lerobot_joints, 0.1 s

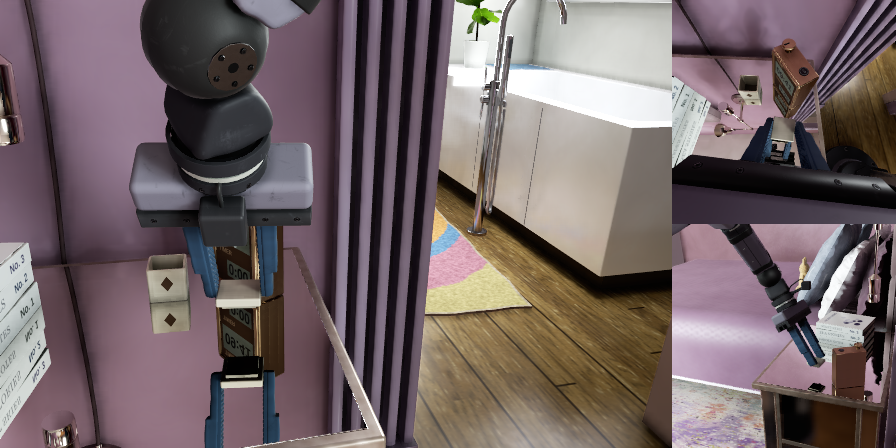R joints 2 60 81 -47 46 120, 560 -163 60, 3 -53 -85, -100 -6 0, 41. Torso joints 708. Camera 488 323 310, -4 -93 -37, -100 3 3
{"j1.pos": 2.2, "j2.pos": 60.2, "j3.pos": 81.0, "j4.pos": -47.1, "j5.pos": 46.2, "j6.pos": 120.0, "grip.pos": 32, "t1.pos": 708.1}

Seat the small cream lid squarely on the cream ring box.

{"j1.pos": 4.0, "j2.pos": 60.0, "j3.pos": 74.4, "j4.pos": -43.8, "j5.pos": 49.2, "j6.pos": 110.8, "grip.pos": 29, "t1.pos": 708.0}
